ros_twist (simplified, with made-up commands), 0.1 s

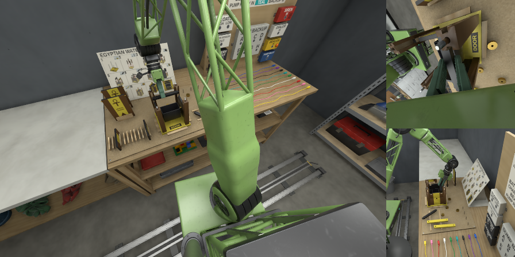R 570 198 145, -43 -7 -90, 89 14 -44, 20. Camera 12 177 599, 57 -15 -81, -25 -97 0

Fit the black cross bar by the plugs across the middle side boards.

twist: {linear: {x: 0.008, y: 0.001, z: -0.042}, angular: {x: 0.00, y: 0.00, z: 0.00}}
gripper: {position: 0.000}
